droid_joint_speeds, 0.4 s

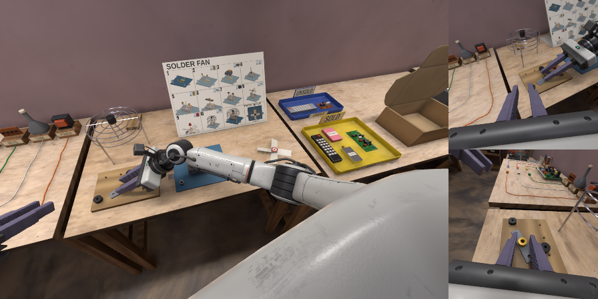R joints 40 12 -52 70 -111 41 -39, 583 92 36, 35 75 -56, 91 -42 0, 31. L joints 58 78 -81 119 49 -21 -151, 523 246 146, 69 -44 -57, -54 -84 0, 24. Torso joints 378. Base. Head -30 48. Camera 138 -39 566, 58 -34 -74, -50 -87 0

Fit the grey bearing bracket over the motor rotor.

[0.00, -0.01, 0.00, -0.02, 0.01, -0.01, -0.02, 0.89, 0.00, 0.00, 0.00, 0.00, 0.00, 0.00, 0.00, 0.81, 0.000, 0.000, 0.000, 0.000, 0.00, 0.00]
